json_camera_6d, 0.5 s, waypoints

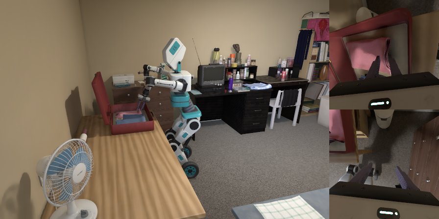R -220 -238 2442, -5 94 33, -10 -33 94, 88. L -274 9 2186, -39 90 22, 89 31 33, 30. Base. Camera 783, -2 -94 -34
{"right": {"position": [-0.220, -0.238, 2.442], "rotation": [-0.994, -0.011, -0.111, -0.101, -0.334, 0.937], "gripper": 0.088}, "left": {"position": [-0.274, 0.009, 2.186], "rotation": [-0.228, -0.324, 0.918, 0.893, 0.306, 0.329], "gripper": 0.030}, "base": [0.000, 0.000, 0.000]}

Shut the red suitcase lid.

{"right": {"position": [-0.220, -0.239, 2.442], "rotation": [-0.993, -0.009, -0.119, -0.109, -0.327, 0.939], "gripper": 0.088}, "left": {"position": [-0.265, -0.048, 2.166], "rotation": [-0.229, -0.324, 0.918, 0.895, 0.302, 0.330], "gripper": 0.030}, "base": [0.000, 0.000, 0.000]}
